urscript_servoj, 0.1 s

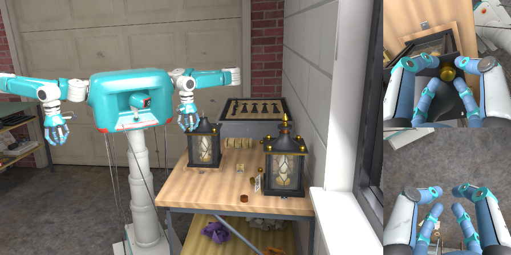R joints 73 100 -69 133 -78 81 -65, 317 -377 226, 0 0 -100, 40 -92 0, 22, tips 0 -18 123, 18 0 124, 0 18 124, -17 0 123. L joints 78 60 -66 122 -86 91 -15, 376 201 210, 0 0 -100, -5 -100 -1, 33, tips 0 23 123, 23 0 123, 0 -23 123, -23 0 123. Torso joints 525. Base. Camera 1685 -244 645, -90 32 -30, 35 94 -6
servoj([1.2755, 1.7490, -1.2050, 2.3134, -1.3558, 1.4130, -1.1257]) # right
rq_move(210) # right
set_thumb([0.000, -0.018, 0.123]) # right
set_index([0.018, 0.000, 0.124]) # right
set_middle([0.000, 0.018, 0.124]) # right
set_ring([-0.017, 0.000, 0.123]) # right
servoj([1.3633, 1.0547, -1.1523, 2.1287, -1.5009, 1.5928, -0.2681]) # left
rq_move(189) # left
set_thumb([0.000, 0.023, 0.123]) # left
set_index([0.023, 0.000, 0.123]) # left
set_middle([0.000, -0.023, 0.123]) # left
set_ring([-0.023, 0.000, 0.123]) # left
set_torso([0.525])
set_base([0.000, 0.000, 0.0000])

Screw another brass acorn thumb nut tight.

set_ring([-0.018, 0.000, 0.123]) # right
servoj([1.3659, 1.0566, -1.1567, 2.1270, -1.4971, 1.5911, 0.2262]) # left
rq_move(188) # left
set_base([0.000, 0.000, -0.0003])
